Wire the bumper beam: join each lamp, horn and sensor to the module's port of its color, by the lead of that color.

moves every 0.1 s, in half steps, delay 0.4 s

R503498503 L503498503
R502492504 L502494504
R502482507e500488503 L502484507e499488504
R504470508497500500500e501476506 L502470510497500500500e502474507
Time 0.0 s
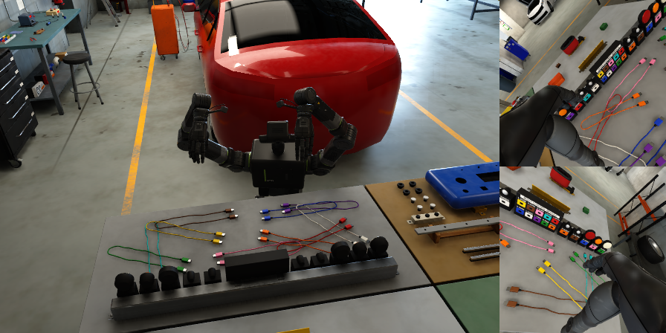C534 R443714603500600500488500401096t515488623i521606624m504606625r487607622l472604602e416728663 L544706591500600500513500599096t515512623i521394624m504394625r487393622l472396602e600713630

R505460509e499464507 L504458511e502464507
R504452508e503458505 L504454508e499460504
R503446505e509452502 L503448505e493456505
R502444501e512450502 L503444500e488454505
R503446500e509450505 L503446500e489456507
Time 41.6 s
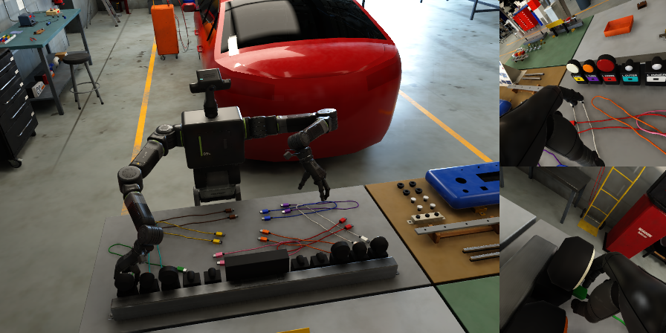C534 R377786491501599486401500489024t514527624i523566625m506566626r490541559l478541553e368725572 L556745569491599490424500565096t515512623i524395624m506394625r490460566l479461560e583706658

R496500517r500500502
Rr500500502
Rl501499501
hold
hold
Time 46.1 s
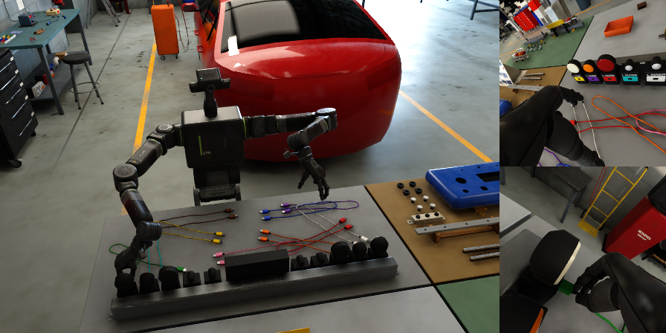C534 R375786496501599489401499486000t510538625i523552626m506551626r490541562l479540556e364724573 L556745570491599489424500565096t515512623i524395624m506394625r490460566l479461560e583706658

R507502498
R505502504
R505502504
hold
hold
hold
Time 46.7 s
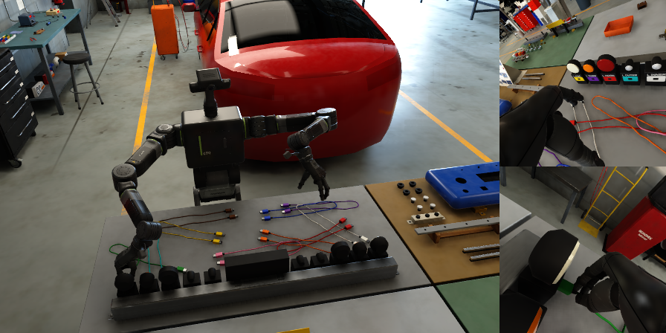C534 R375786496501599487401499486000t510538625i523552626m506551626r490541562l479540556e362724574 L556745570491599490424500565096t515512623i524395624m506394625r490460566l479461560e583706658

Rt505508498i499496499m500497498r500500501l500499501
Rt505495500i501508501m501510500r500500502l500500501
Rt504481500i502520501m501524500l500499502
Rt503476499i500524499m500527499r500500502l500500502
Rt501480499i500523498
Ri498511498r500500502
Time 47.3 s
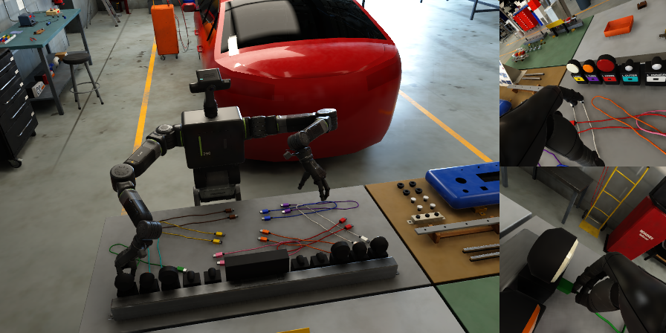C534 R375786496502599487401500485000t511538625i524553626m506551626r490541563l479540557e361724574 L556745569491599490424500565096t515512623i524395624m506394625r490460566l479461560e583706658

Ri499504500
Rt500499500
Ri500499500
hold
hold
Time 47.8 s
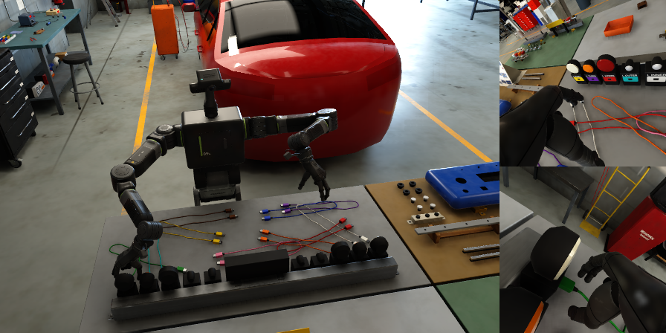C534 R376786496502599487401500485050t515514624i524580625m506579625r490541566l478539559e361724574 L556745569491599490424500565096t515512623i524395624m506394625r490460566l479461560e583706658

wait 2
R499496502
R499488504
R497472510
R495454525498502499500
R494434539498506499500
R495434550500516500500
R499446551501528498500
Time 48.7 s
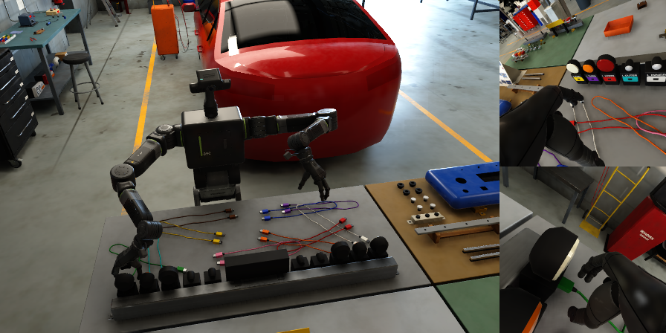C534 R375785497502599487401500485050t515514624i524579625m506579625r490541566l478539559e361724575 L556745569491599490424500565096t515512623i524395624m506394625r490460566l479461560e583706658

R503466549503542500500e504484498
R507484545502552501500e522480489
R510492542502556501500e526476488
R510492542500558500500e526474488
R510494542500558500500e523478491
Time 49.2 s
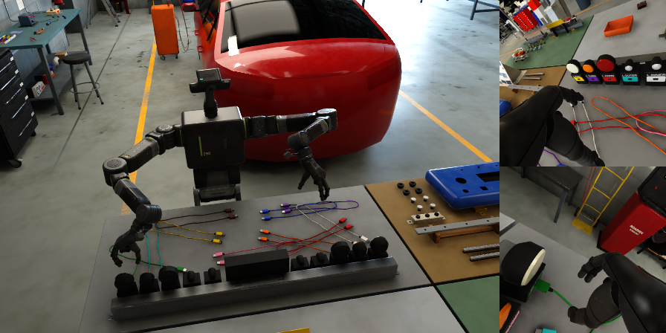C534 R375771506501599486400501496050t515514624i524579625m506579625r490541566l478539559e354718578 L556745569491599490424500565096t515512623i524395624m506394625r490460566l479461560e583706658

R510490542500558500500e521476494
R508494543501558498500e522470492
R508496540501558498500e515472497
R509492539500560500500e511476499
R507496542502558501500e504482501 Le500502500
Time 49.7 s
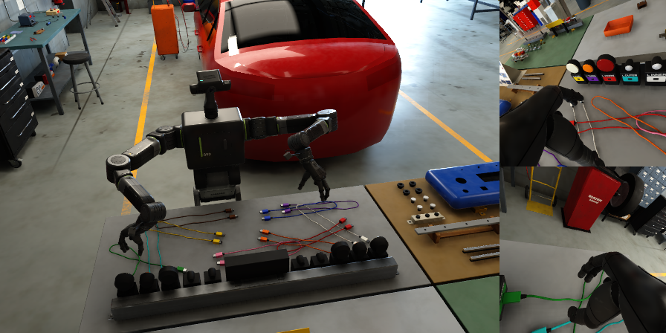C534 R377769517494599487410500544050t515514624i524579625m506579625r490541566l478539559e359712575 L556745569491599490424500565096t515512623i524395624m506394625r490460566l479461560e583707658

R508492540500558500500e499476504 Le500500500
R508494540501558498500e494480508
R508492540501556498500e483488512
R507494539500554500500e473498514
R504496532500546500500e475502511
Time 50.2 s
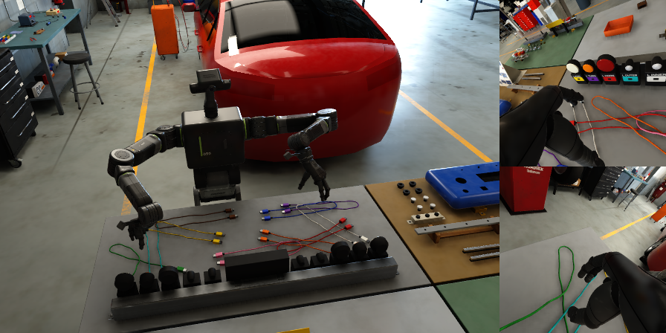C534 R379768528488599492445500583050t515514624i524579625m506579625r490541566l478539559e362705575 L556745569491599490424500565096t515512623i524395624m506394625r490460566l479461560e583706658

R502496523501532498500
R501498514501518498500
hold
hold
R499498502
